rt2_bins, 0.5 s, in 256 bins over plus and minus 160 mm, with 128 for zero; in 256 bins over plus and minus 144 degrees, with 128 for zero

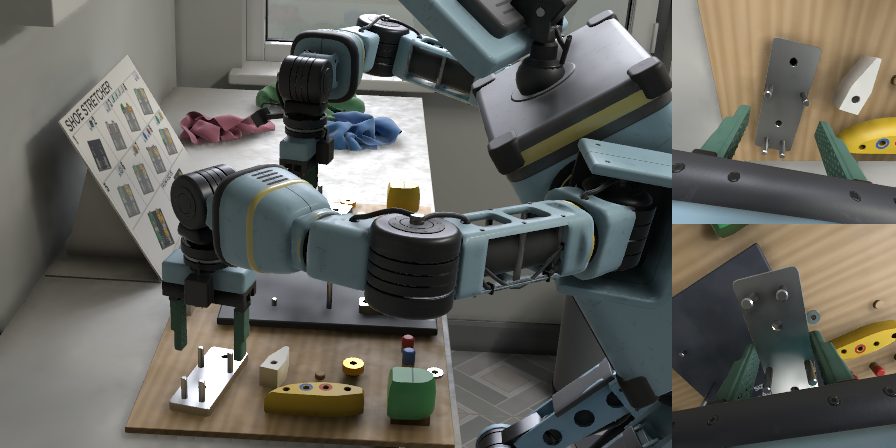R 485 -105 118, 0 0 -100, -25 -97 0, 56. L 577 286 71, 0 0 -100, -97 22 0, 72. Base. Camera 379 1466 757, 3 -92 -39, -100 -5 3

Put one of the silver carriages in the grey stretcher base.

0 129 149 120 128 128 139 149 128 128 128 128 128 128 88 128 128 128
